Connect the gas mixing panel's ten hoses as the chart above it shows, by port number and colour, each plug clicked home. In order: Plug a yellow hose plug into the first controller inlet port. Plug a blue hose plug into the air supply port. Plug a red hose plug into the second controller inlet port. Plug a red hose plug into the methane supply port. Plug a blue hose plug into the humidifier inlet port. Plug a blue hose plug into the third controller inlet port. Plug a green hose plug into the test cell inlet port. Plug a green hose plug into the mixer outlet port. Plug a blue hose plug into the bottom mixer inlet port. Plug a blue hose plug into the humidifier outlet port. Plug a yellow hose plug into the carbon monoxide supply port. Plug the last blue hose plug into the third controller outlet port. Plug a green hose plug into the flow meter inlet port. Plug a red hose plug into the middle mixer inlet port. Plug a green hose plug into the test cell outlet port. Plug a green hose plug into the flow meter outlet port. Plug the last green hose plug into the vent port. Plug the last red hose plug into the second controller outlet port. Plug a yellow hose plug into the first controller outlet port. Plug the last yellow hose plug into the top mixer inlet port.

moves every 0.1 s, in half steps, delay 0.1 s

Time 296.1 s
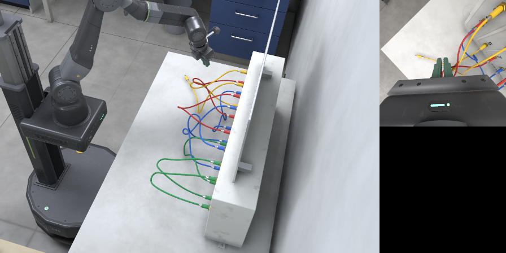C549 R534794596527593524568499427005e437695569

R433546564502436501500
R436552563502434501500
R438560557502434501505
R441568554502436501505
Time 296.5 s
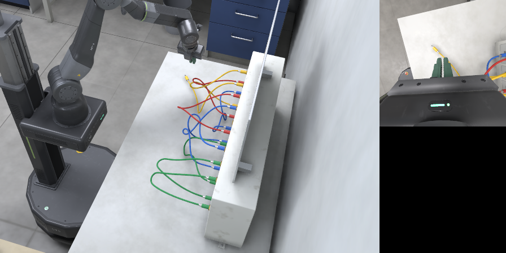C549 R520805611512593535595500469005e438697574

R448576547500438500505
R460588537500440500505
R486584523502448501497
R529556502502470501500
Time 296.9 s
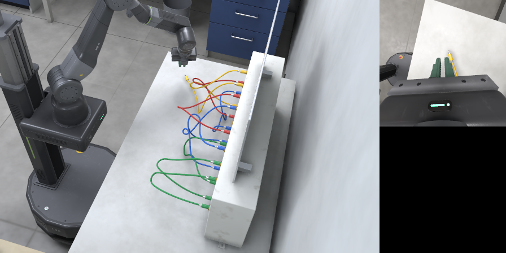C549 R509822621494593536599500516009e446704582

R554528485
R548512483
R529504489
R512500496
